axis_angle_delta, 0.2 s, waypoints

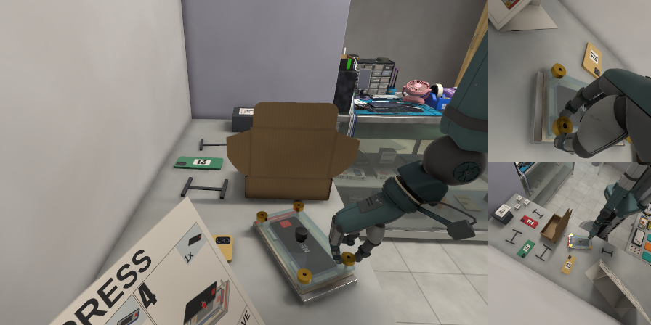R 387 241 55, 0 0 -100, 83 56 0, 9, tips 10 30 124, 20 63 126, 6 45 71. Base. Camera 291 636 452, 59 -64 -49, -73 -68 1

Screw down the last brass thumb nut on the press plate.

position: 0.0 -0.1 0.0; rotation: 0.70 -0.62 0.35 0.6; gripper: 0.0; thumb: 0.8 1.2 -0.3; index: -0.3 -1.3 -0.4; middle: 0.0 0.0 0.0
base: 0.0 0.0 0.0
